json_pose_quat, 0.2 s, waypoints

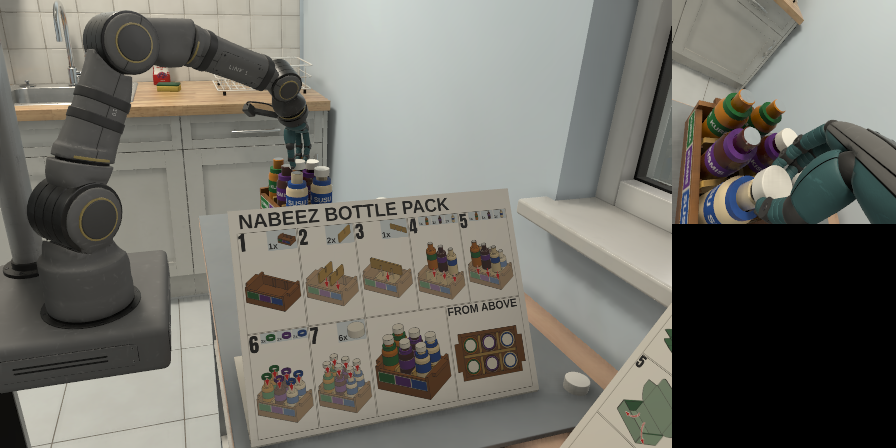R 466 305 196, -1 -1 -100, 57 82 -1, 28, tips 13 18 104, 18 58 106, 3 58 105. Base. Camera 219 -835 540, 26 88 -39, 96 -28 2
{"arm": {"position": [0.466, 0.305, 0.196], "rotation": [0.001, -0.301, -0.954, 0.005], "gripper": 0.028, "thumb": [0.013, 0.018, 0.104], "index": [0.018, 0.058, 0.106], "middle": [0.003, 0.058, 0.105]}, "base": [0.000, 0.000, 0.000]}

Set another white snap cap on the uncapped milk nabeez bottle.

{"arm": {"position": [0.467, 0.305, 0.193], "rotation": [0.000, -0.300, -0.954, 0.004], "gripper": 0.013, "thumb": [0.014, 0.031, 0.101], "index": [0.017, 0.049, 0.103], "middle": [0.004, 0.053, 0.103]}}
